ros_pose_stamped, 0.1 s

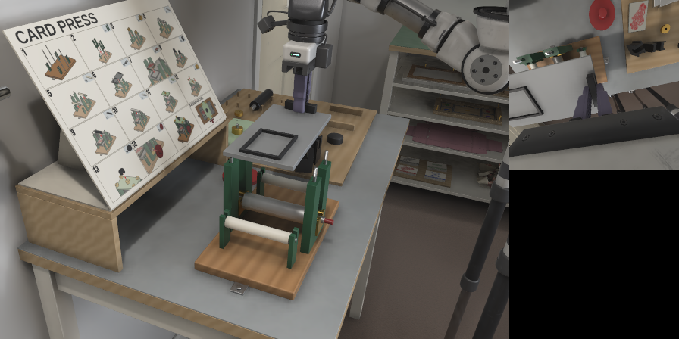R 572 282 232, -1 -1 -100, -2 -100 1, 11. Base. Camera 357 1095 550, 30 -82 -48, -93 -37 4
pose: {position: {x: 0.5719, y: 0.2818, z: 0.2316}, orientation: {x: 1.000, y: -0.010, z: -0.003, w: 0.005}}
gripper: {position: 0.0115}
base: {forward: 0.0000, left: 0.0000, turn_left: 0.000}

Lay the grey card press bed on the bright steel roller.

pose: {position: {x: 0.5730, y: 0.2866, z: 0.2046}, orientation: {x: 1.000, y: -0.010, z: -0.002, w: -0.001}}
gripper: {position: 0.0000}
base: {forward: 0.0000, left: -0.0001, turn_left: 0.000}
